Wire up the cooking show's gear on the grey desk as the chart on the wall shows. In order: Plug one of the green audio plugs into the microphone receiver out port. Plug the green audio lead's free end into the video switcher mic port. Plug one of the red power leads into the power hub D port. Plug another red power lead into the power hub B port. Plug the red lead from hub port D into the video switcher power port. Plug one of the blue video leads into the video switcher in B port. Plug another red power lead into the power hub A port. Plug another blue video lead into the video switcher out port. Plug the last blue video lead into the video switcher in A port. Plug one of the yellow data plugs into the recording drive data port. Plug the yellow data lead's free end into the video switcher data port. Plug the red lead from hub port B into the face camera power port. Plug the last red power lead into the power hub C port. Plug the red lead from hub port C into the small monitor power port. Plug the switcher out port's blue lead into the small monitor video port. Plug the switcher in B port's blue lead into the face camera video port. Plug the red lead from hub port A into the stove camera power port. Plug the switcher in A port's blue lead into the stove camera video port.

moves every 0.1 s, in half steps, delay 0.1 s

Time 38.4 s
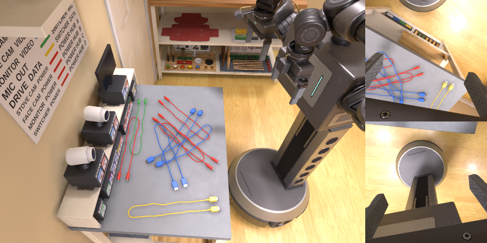C551 R566640449500600500476500597110e552571512 L579640394500600500524500403110e599568332

hold
R500496500 L500496500
R500486500e500486500 L500486500e500486500
R500472500e498470500 L500472500e498470500
R502460500e498460500 L502460500e500458500
R502450500e504454500 L502450500e504454502
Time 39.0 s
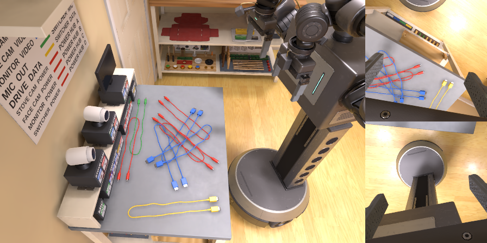C551 R566635448500600500476500597110e552568512 L578635394500600500524500403110e600564332

R500448500e506454502 L500448500e504454502
R500450500e504454502 L500450500e502456502
R500456500e500458500 L500456500e500458500
R500460500e498460500 L500460500e500458500
R500462500e498460500 L500462500e500458500
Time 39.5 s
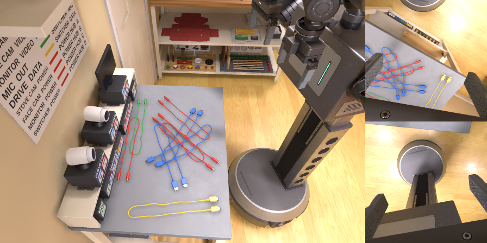C551 R567622449500600500476500597110e553555512 L579622394500600500524500403110e600552332

R500460500e500458500 L500460500e500458500
R500458500e500458500 L500458500e498458500
R500456500e500458500 L500458500e498458500
R500458500e500458500 L500458500e500458500
R500464500e498460500 L500462500e498460500
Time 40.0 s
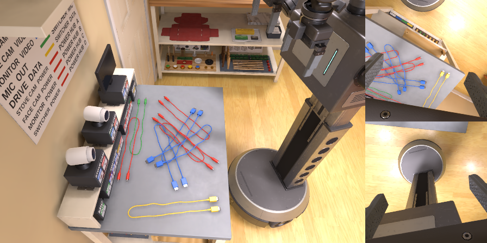C551 R566611449500600500476500597110e553544512 L579611394500600500524500403110e600541332

R500474500e492466499 L500474500e492466499
R500488500 L500488500
R500496500
hold
hold
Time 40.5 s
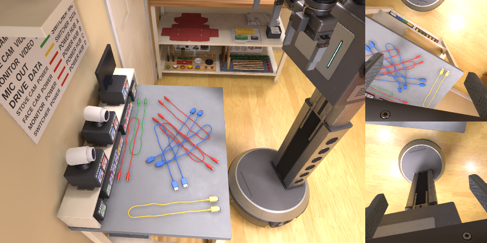C551 R566606449500600500476500597110e552537512 L578606394500600500524500403110e599534332

hold
hold
B501500496
B502500488
B503500476
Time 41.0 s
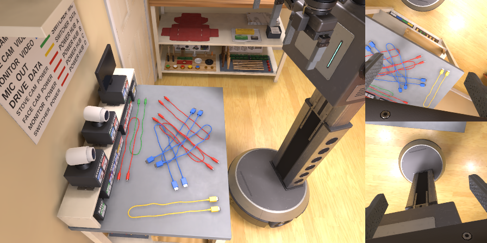C551 R567606449500600500477500597110e552537512 L578606394500600500523500403110e599534332

B505500466
B507500456
R498500504 B508500448
L498500504 B508499440
R500500502 B509499434
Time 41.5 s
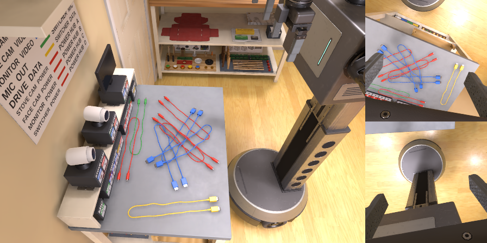C551 R566606459500600500490500599110e561537524 L570606403500600500510500400110e582534339

B511499430
R502500502 B512499425
R500500502 B512499422
B512499421
B512499421
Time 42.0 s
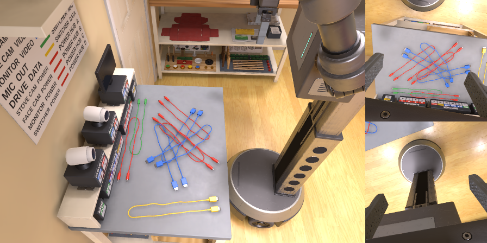C551 R569606479500600500517500599110e581537543 L558606424500600500483500402110e552534359

B511499423
B511499426
B510499430
B510499436
B509499444
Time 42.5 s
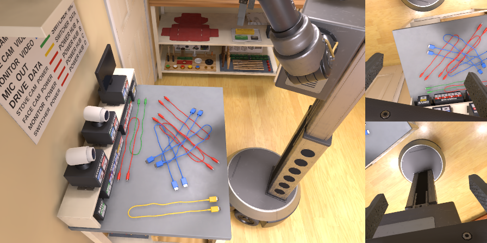C551 R578606499500600500545500589110e608537556 L552606449500600500455500411110e527534388

B507499452
B506499460
B505500469
B503500479
R498500498 B501500490
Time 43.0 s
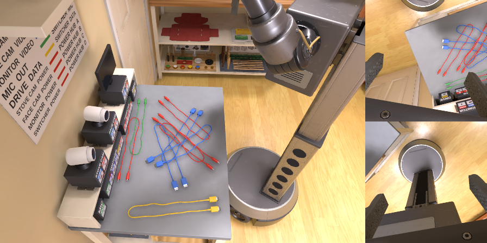C551 R586606509500600500560500580110e626537560 L552606466500600500440500420110e517534409

R498500496 L500500496
hold
hold
hold
hold
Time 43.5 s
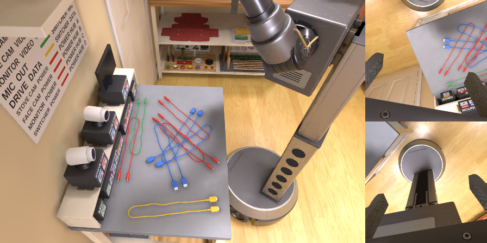C551 R586606509500600500561500579110e627537560 L552606466500600500439500421110e516534411

L490512501500496498460
L476526500498490498460
L458542497496480496460
L444556496496474494460
L434568497495466490460e453544489
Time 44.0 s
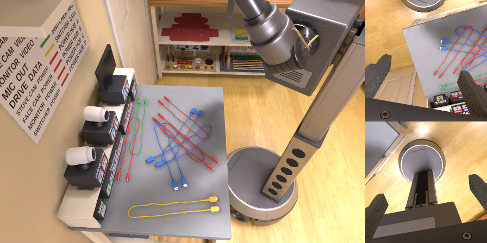C551 R587606509500600500561500579110e627537560 L545613466503600498448500415083e511538411

L428574499495460490460e456542481
L428574499497456488462e450552482
L432572497497454488500
L432572497499454488500
L432570499499452488500
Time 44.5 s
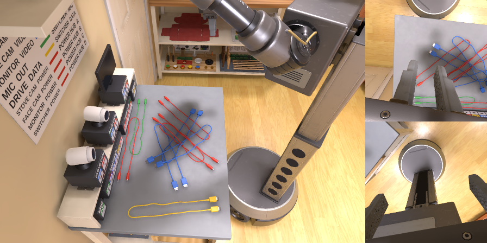C551 R587606509500600500561500579110e627537560 L526633465515599497485500401023e497552408

L434568499501450488500
L436568499503450486500
L438568497503450486500
L438568497505450488500
L438568499507450487500
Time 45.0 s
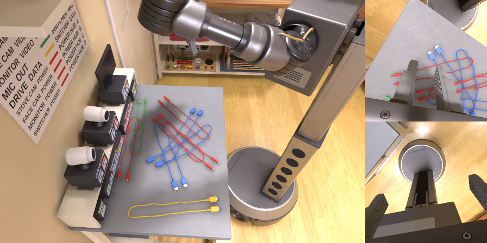C551 R586606509500600500561500579110e627537560 L510650465526596507527499404023e486572398

L436568499507448487500
L438566499507448489500
L438568501509448489500
L438568501511448491500
L438568501514448493500
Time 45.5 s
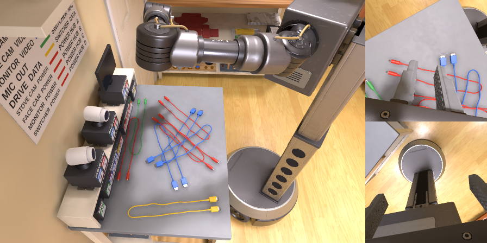C551 R586606509500600500561500579110e627537560 L493669465530592527569499427023e481591386

L438568501514450493500
L434570501516450495500
L434570501516450497500
L434574501516450497500
L434576503516452497500
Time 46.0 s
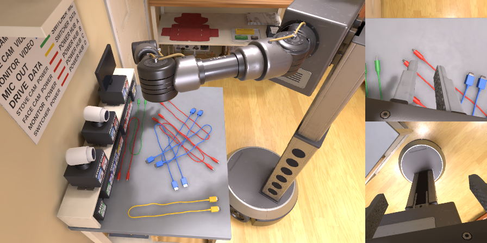C551 R586606509500600500561500579110e627537560 L473691464516585551596499472023e482608374

L434576503514454499500
L434576505514456501500e506552498
L436578505514458503500e503554510
L444572506512466503500
L454562505508472503500
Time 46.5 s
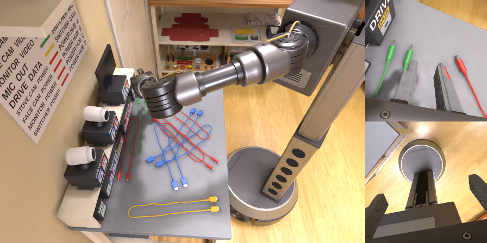C551 R586606509500600500561500579110e627537560 L456713464493578562599499512023e483623372

L471544508506482504500
L484530507504490502500
L494514506
hold
hold
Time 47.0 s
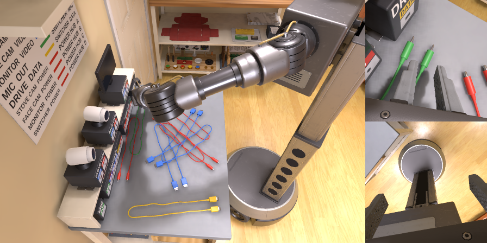C551 R586606509500600500561500579110e627537560 L450722465485576564597499524023e484632376

hold
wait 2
L499512512
L498524522
L498526524
L497520518
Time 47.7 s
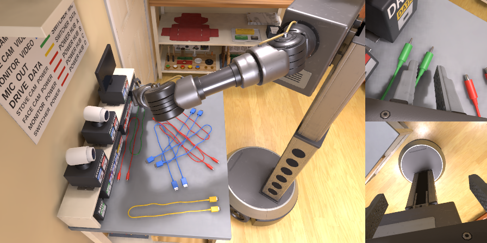C551 R587606509500600500561500579110e627537560 L450725468485576564597500524023e484634379

L499516514
L499512510500498502500
L499508508
L498506506500500500500
L498504504
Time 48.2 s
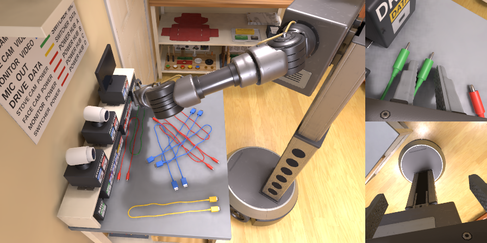C551 R586606509500600500561500579110e627537560 L449729471484575564597500524023e484637383

hold
hold
L500500500500500500477
hold
hold
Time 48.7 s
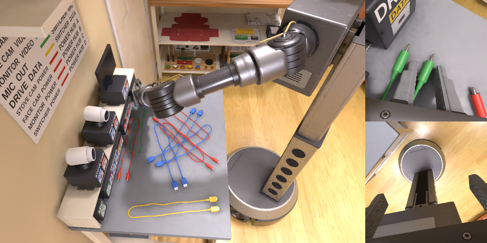C551 R586606509500600500561500579110e627537560 L449729472484575564597500524023e484637384

hold
hold
hold
L506484494
L513468481
L517460455500494500500
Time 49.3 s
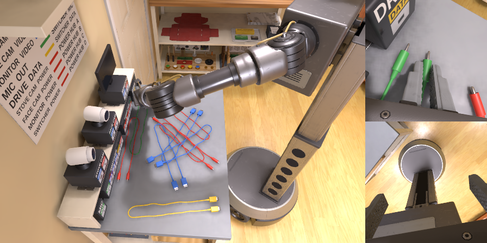C551 R586606509500600500561500579110e627537560 L449729472484576564597500524011e484637383

L521460430502488500500
L521464406502482500500
L520470390500478500500
L517478384500474500500
L513484383502472500500
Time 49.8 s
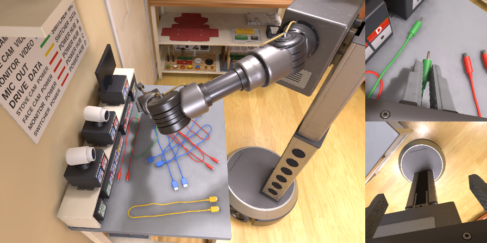C551 R586606509500600500561500579110e627537560 L454719451476575561593500537011e489629361

L507488383502470500500
L505490385500470500500
L503494383500468500500
L499496382500468500500
L495496384500468502500
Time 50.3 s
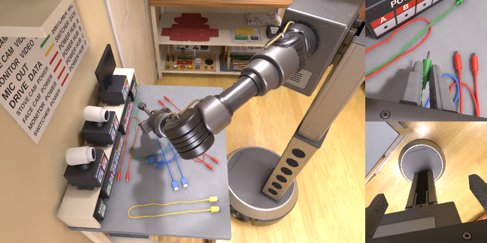C551 R586606509500600500561500579110e627537560 L456715419459575552579500562010e502621338

L493498386500466502500
L491500386500466502500
L487502385500466500500
L485504385500466500500
L481506385500466502500
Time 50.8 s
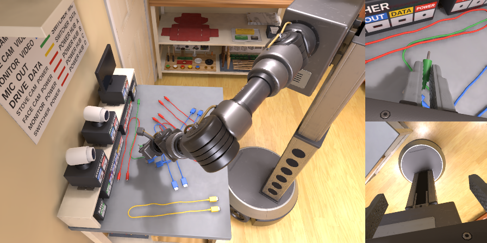C551 R586606509500600500561500579110e627537560 L454715387445574537556500583010e513614326

L477506385500468502500
L475508386500468502500
Re498500500 L471510386500470500500e511500491
L468512388500472500500
L460514391500474502500
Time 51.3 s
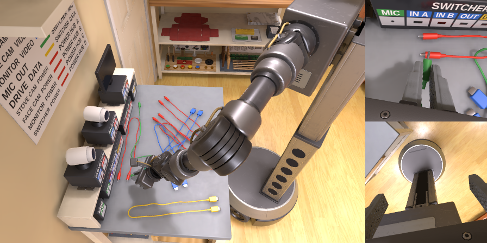C551 R586606509500600500561500579110e627537560 L449717359436574521531500595010e518611323

L456520395498476500500
L453522413498480500500
L455522435498484500500
L461520461
L473516482
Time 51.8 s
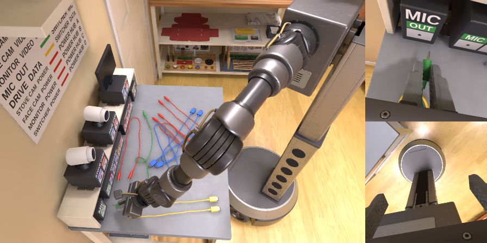C551 R586606509500600500561500579110e627537560 L436722331433574506509500600010e514616326

L488508495
hold
hold
hold
L500500500
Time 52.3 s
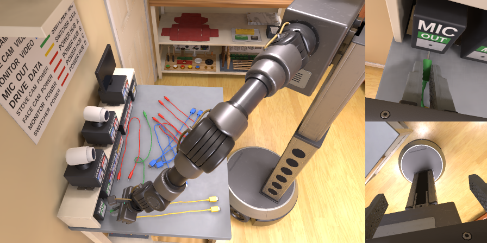C551 R586606509500600500561500579110e627537560 L432725328432574505508500600010e511619329

hold
hold
hold
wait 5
L496500502
L490500503500500498500
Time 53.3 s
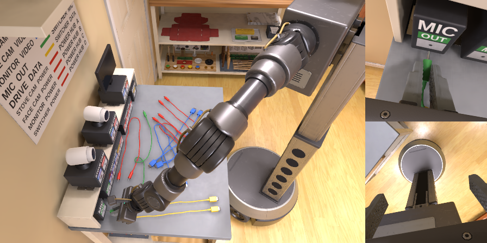C551 R586606509500600500561500579110e627537560 L432725328433574505508500600010e511619329

L488500503
L488500503500500498500
L486500503
L486498501
L486498503
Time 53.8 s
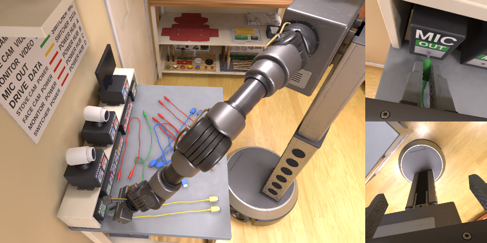C551 R586606509500600500561500579110e627537560 L429725328434575505508500600011e510620330

L482498503
L478498502
L478498502
L474498502
L472498502
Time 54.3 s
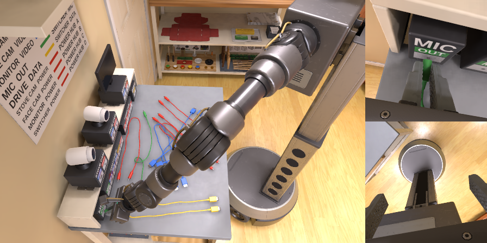C551 R587606509499600500561500579110e627537560 L427725328435576505508500600011e508621332

L474500504
hold
L488500503
L496500502
L500500502
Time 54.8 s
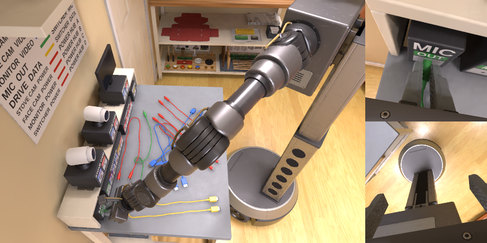C551 R587606509499600500561500579110e627537560 L426725329435576505508500600011e508622332

L504498502
hold
hold
L502498504502500500510
L502498504502500500508
hold
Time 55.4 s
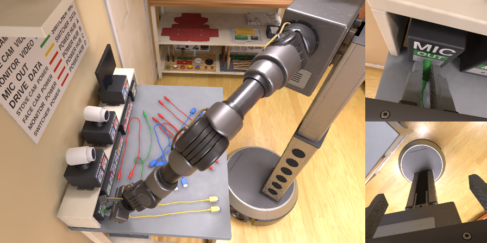C551 R586606509500600500561500579110e627537560 L426725329434575505507500600011e508621332

hold
L504498500
L512490505
L523478514
L531468534500506502500
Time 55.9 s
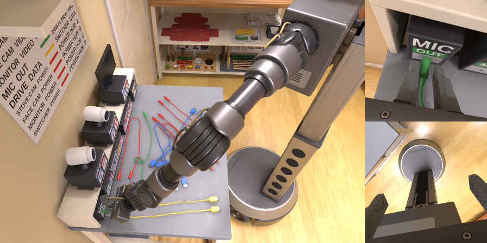C551 R586606509500600500561500579110e627537560 L428724329434575505507500600019e509620330

L537466559500512500500
L539468585500520500500
L536476602500526500500
L530482608500530500500
L526486608500532498500
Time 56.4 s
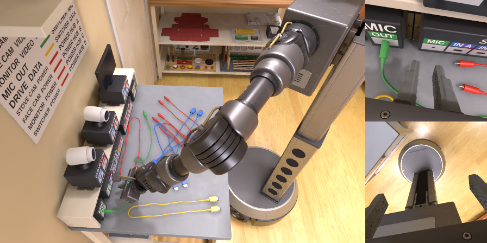C551 R587606509500600500561500579110e627537560 L436716344434574512518500598019e516612324

L524490610500534498500
L524494610500534500500
L522496611502536500500
L518496609502538498500
L518498609500538498500
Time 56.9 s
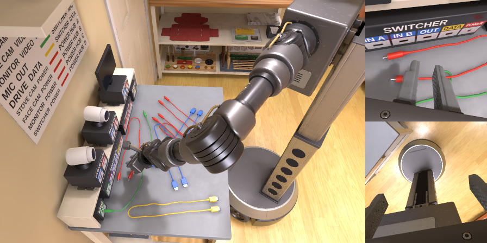C551 R586606509500600500561500579110e627537560 L443714374441575531547501588019e514613326

L518502611500536500500
L516504611500536500500
L516504611500536498500e457522543
L514506611500534500500e456520549
L512508611500534500500e454522556
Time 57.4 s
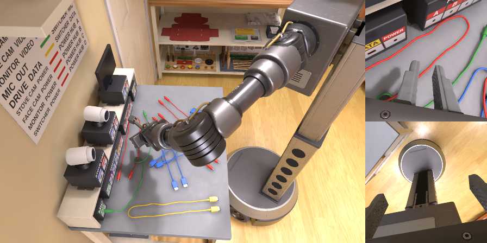C551 R586606509500600500561500579110e627537560 L449714407458575550577500564019e505618334

L516516609500530498500e454524562
L512516605500526500500
L509520594500522500500
L508522574500518500500
L506522550500510500500
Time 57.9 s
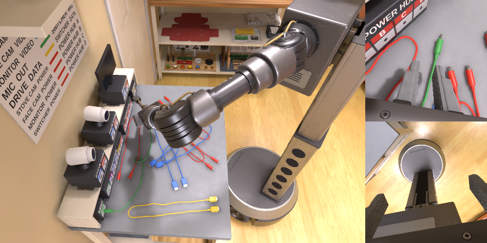C551 R586606509500600500561500579110e627537560 L452718436473575560591500541019e493625351

L502520528500504500500
L501512510500502500500
hold
hold
hold
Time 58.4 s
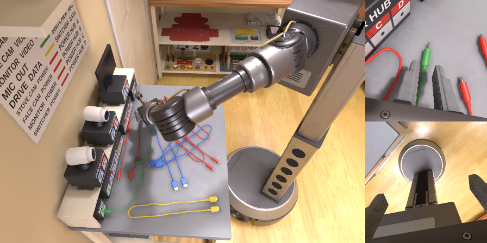C551 R586606509500600500561500579110e627537560 L452722443476575561593500536019e491629357

L497512510
L492524523
L492526523
L493520517
L495516512
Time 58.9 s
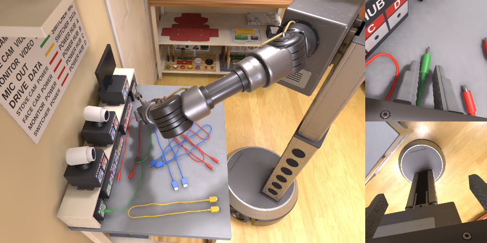C551 R586606509500600500561500579110e627537560 L451727447476576561593500536019e489632362

L497510510
L498508506
L498506506
L498504504
L500502502
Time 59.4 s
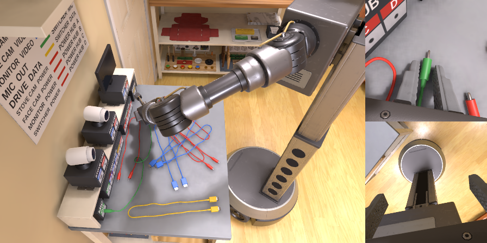C551 R586606509500600500561500579110e627537560 L450729449476575561593500536019e489634365

hold
L500500500500500500481
hold
hold
hold
hold
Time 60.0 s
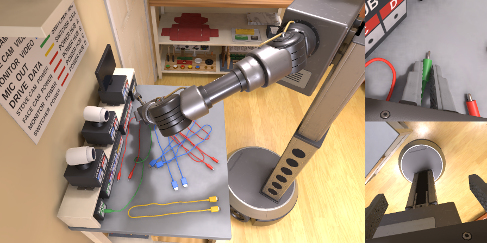C551 R586606509500600500561500579110e627537560 L450730449476575561593500536011e488634365

hold
L502484494
L501466484500498500500
L499456462500492500500
L499454436502484500500
L499460410502476500500
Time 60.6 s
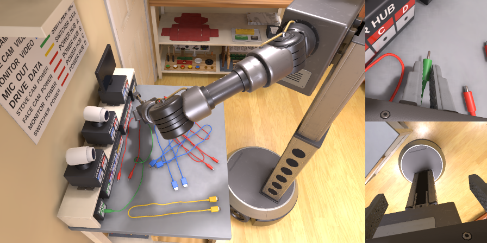C551 R586606509500600500561500579110e627537560 L450724445474575560592500539011e490630360

L498468394500470500500
L496478388500466500500
L494484390502464500500
L494488390502462502500
L494494392500460502500
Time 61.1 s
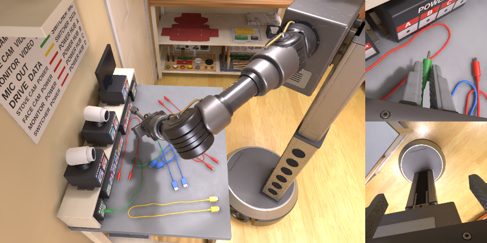C551 R586606509500600500561500579110e627537560 L449716414456575550575500566011e501622340

L492498392500460502500
L492500392500460502500
L490502390500460500500
L488506391500460500500
L486510391500460502500
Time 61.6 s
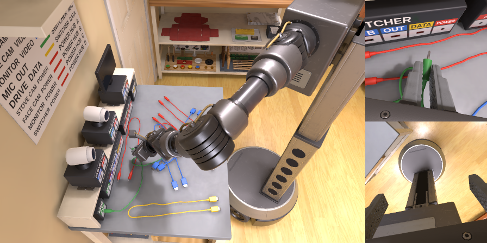C551 R586606509500600500561500579110e627537560 L446715385440574530545500589011e510616329

L484512391500462502500
L478516391500466502500
L472520394500468502500
L469524414500474500500
L467526434498482500500
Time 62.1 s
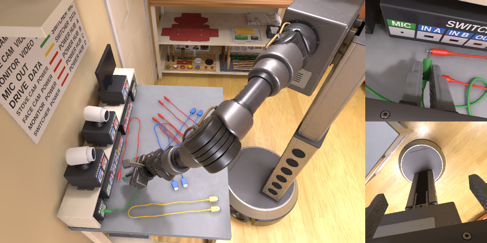C551 R587606509500600500561500579110e627537560 L440720355433573510514499599011e513614327

L471524460498490500500
L477518484
L486510495
hold
hold
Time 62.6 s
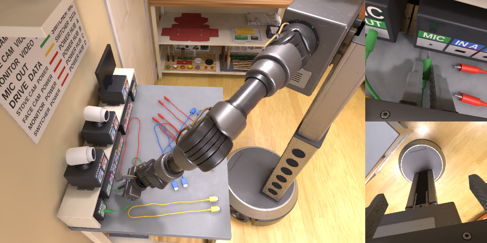C551 R586606509500600500561500579110e627537560 L434725348432573505507500600011e510619330

hold
L496498502
L490500503500498498500
L488500503
L486500503
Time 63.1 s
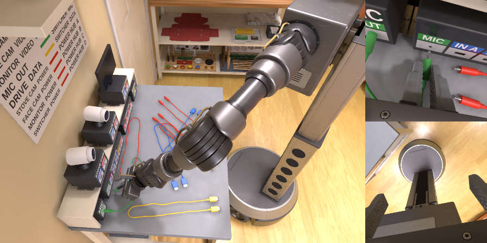C551 R586606509500600500561500579110e627537560 L433725348433574505506500600011e510619330

L486500503
L486498501
L486498501
L484500501
L480500501
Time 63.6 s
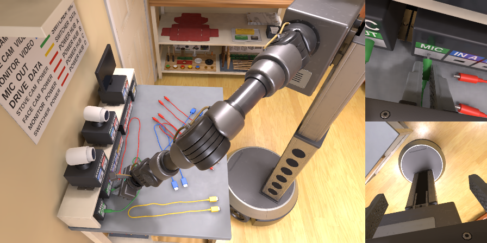C551 R587606509500600500561500579110e627537560 L430725348433574505507500600011e509620331

L480500501
L476500502
L472500502
L474500502
L480500501
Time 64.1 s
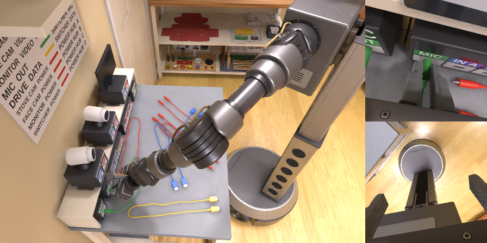C551 R587606509499600500561500579110e627537560 L428725349434575504507500600011e508621333

L488500503
L496500502
L500500502
L504500500
hold
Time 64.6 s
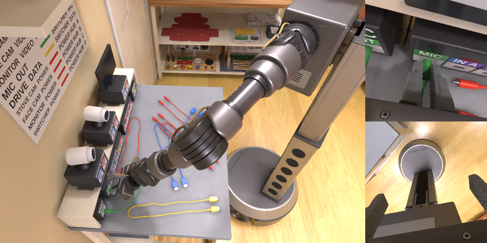C551 R586606509500600500561500579110e627537560 L428725349433574504506500600011e508621332

hold
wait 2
L502498502500502500510
L502498502500502500508
L502498502500500500500
hold
